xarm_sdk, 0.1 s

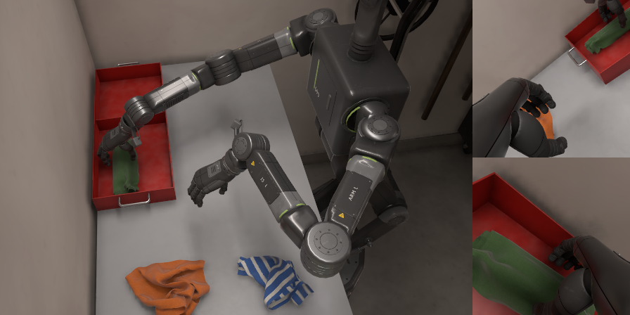R 694 -114 39, -4 0 -100, 100 0 -4, 68, tips 15 5 125, 21 88 125, 4 88 125, -13 89 121, -27 89 109. L 427 172 192, 0 0 -100, -100 3 0, 47, tips 15 -16 124, 21 -78 125, 4 -78 125, -13 -78 122, -28 -80 110. Base. Camera 488 869 1234, -12 -61 -79, -98 18 0
right.set_servo_cartesian([693.9, -114.0, 39.0, -177.5, -0.1, 89.8])
right.set_gripper_position(601)
right.move_thumb(14.6, 5.2, 124.5)
right.move_index(21.2, 88.0, 125.5)
right.move_middle(3.9, 88.1, 125.3)
right.move_ring(-12.9, 88.6, 121.5)
right.move_little(-27.3, 89.2, 109.2)
left.set_servo_cartesian([426.6, 171.8, 192.0, -179.9, -0.2, -91.5])
left.set_gripper_position(413)
left.move_thumb(14.8, -16.2, 124.4)
left.move_index(20.9, -78.0, 125.0)
left.move_middle(3.8, -77.8, 125.1)
left.move_ring(-12.6, -77.8, 121.8)
left.move_little(-27.9, -79.9, 109.5)
base.move(0.0, 0.0, 0.0)

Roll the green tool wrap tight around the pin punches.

right.set_servo_cartesian([694.1, -113.3, 28.4, -177.6, -0.2, 89.8])
right.set_gripper_position(599)
right.move_thumb(14.7, 5.7, 124.5)
right.move_index(21.1, 87.9, 125.4)
right.move_middle(3.9, 87.7, 125.3)
right.move_ring(-12.9, 88.2, 121.4)
right.move_little(-27.6, 90.0, 109.1)
left.set_servo_cartesian([426.6, 171.9, 192.1, -179.8, -0.3, -91.5])
left.set_gripper_position(412)
left.move_thumb(14.9, -16.5, 124.4)
left.move_middle(3.8, -77.3, 125.1)
left.move_ring(-12.6, -78.0, 121.8)
left.move_little(-27.5, -79.4, 109.5)
